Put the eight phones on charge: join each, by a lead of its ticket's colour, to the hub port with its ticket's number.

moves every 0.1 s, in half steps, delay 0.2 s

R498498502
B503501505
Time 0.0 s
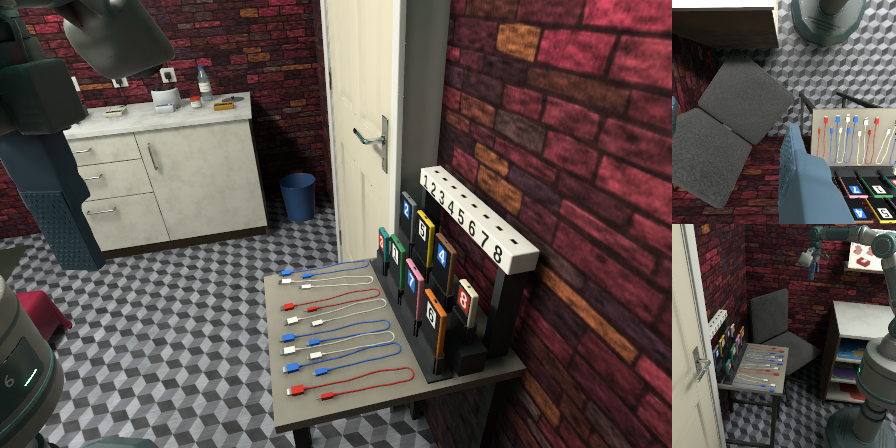C531 R447544312500600500509500600090e358477346

B511502519
B522504538
B532507554
B538509565
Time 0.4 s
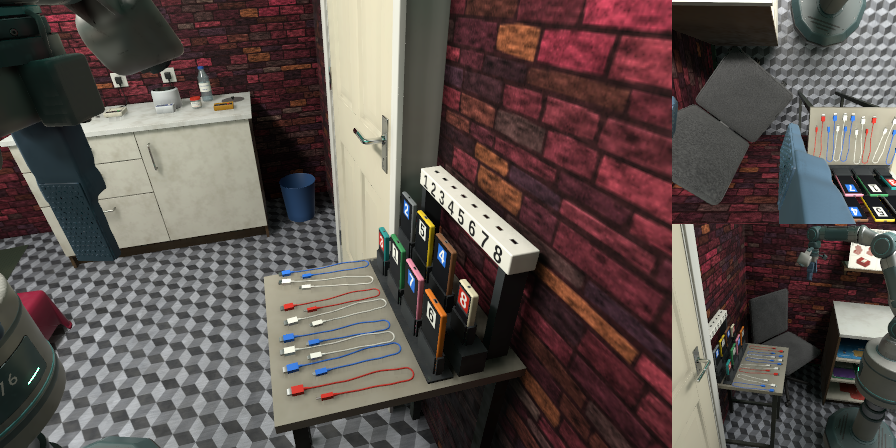C531 R453543319501600500504500600090e363477349

B541509569
B539509567
B534508558
B525506544
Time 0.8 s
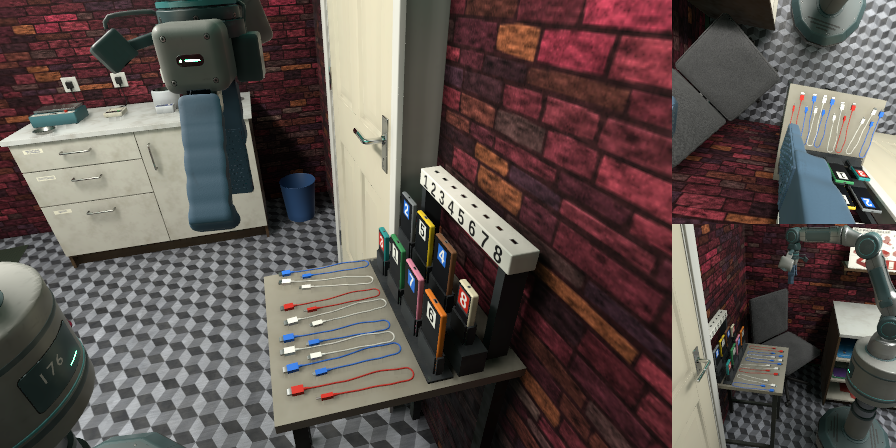C531 R473544346500600500488500599090e377477359

B514503525
hold
hold
hold
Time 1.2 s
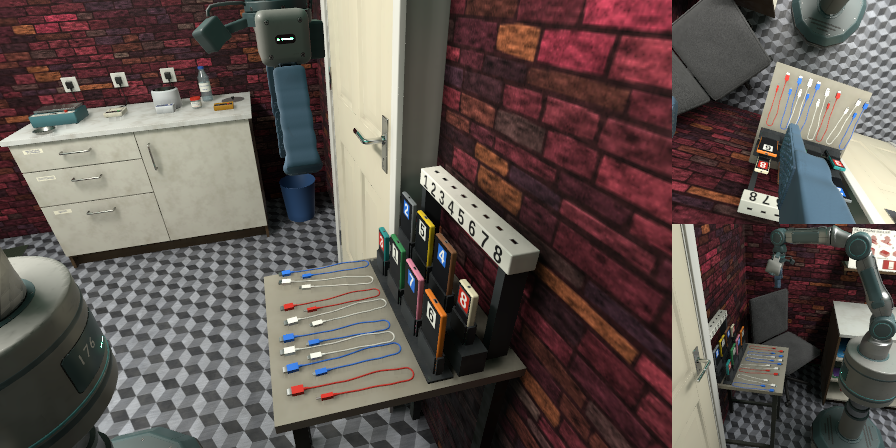C531 R483544366500600499478500597090e387477370

hold
hold
hold
R496496501
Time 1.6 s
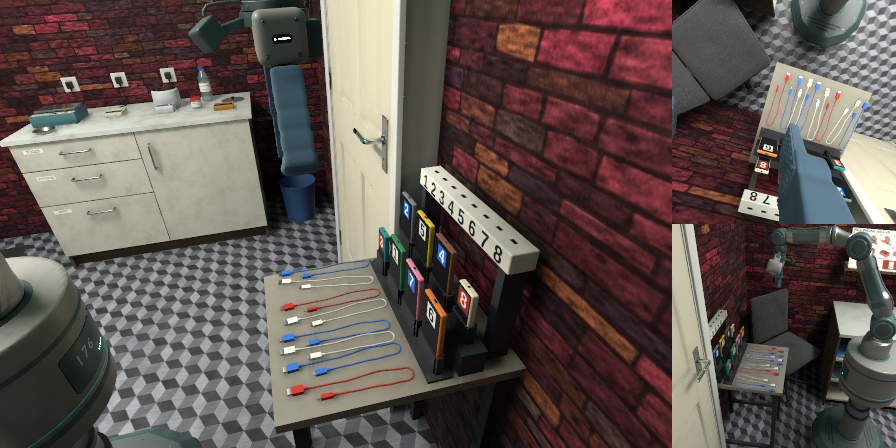C531 R482544365500600500478500598090e387477370

hold
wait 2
E506509
E523533
E546567
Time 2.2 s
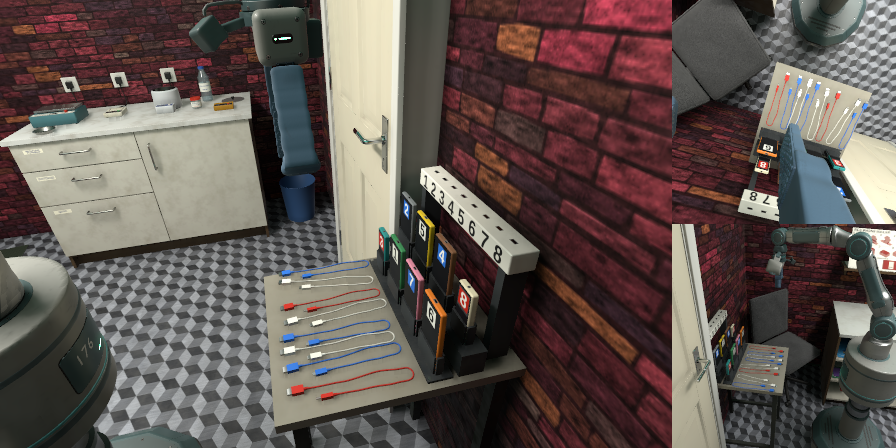C531 R482544365500600500478500598090e387477370

E570602
E587628
E594639
E590633
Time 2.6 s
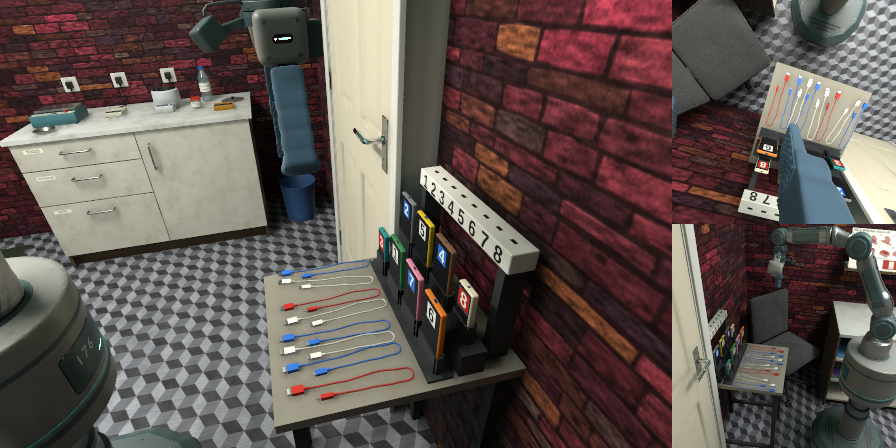C531 R482544365500600500478500598090e387477370

E575611
E551575
hold
hold
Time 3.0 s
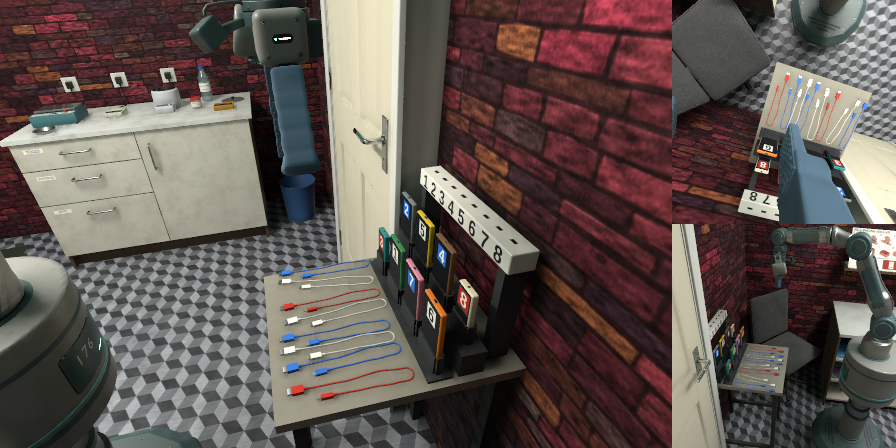C531 R482544365500600500478500598090e387477370

hold
hold
hold
hold
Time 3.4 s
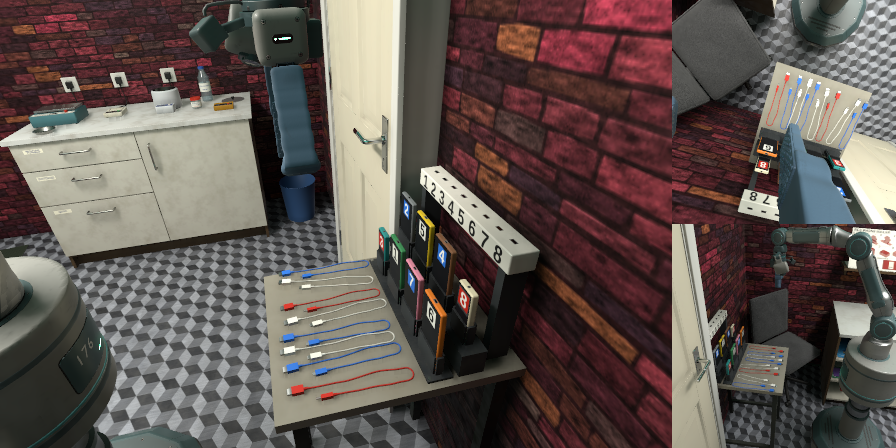C531 R482544365500600500478500598090e387477370

R494514525500500498500
R492532554501500494500
R487550585502500490500
R486560603503500488500
R483566613503500488500
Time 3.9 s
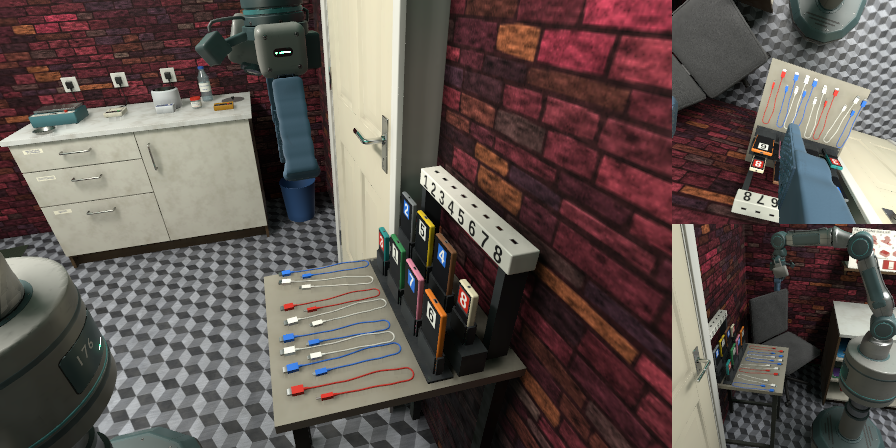C531 R482548371502600501478500598090e386476372

R485570614503502488500
R486570614503502486500
R485570611505500487500
R485568611504500489500
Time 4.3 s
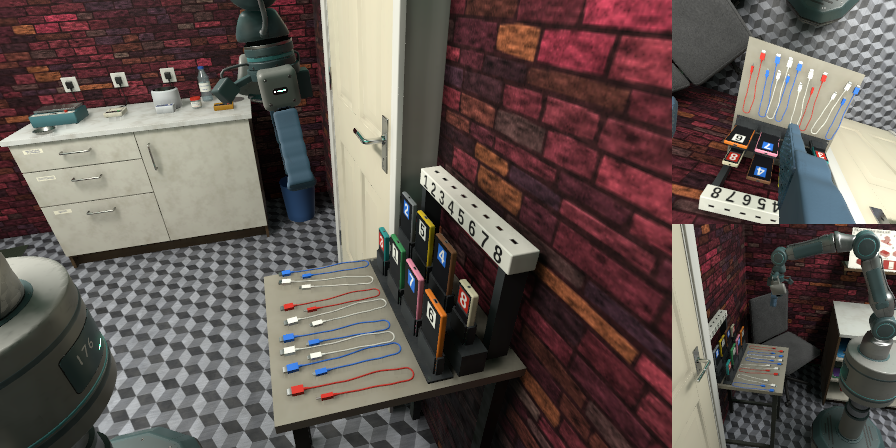C531 R479562393510599501479501598090e382474378

R487564603504500489500
R490552586502500490500
R491536562504500493500
R494516531
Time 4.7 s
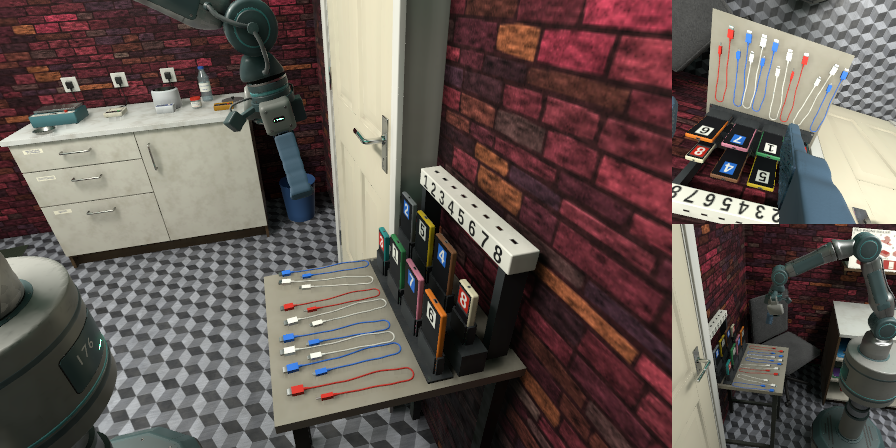C531 R477577417519598503479501598090e382475388

R496504509502500498500
hold
R498498498
hold
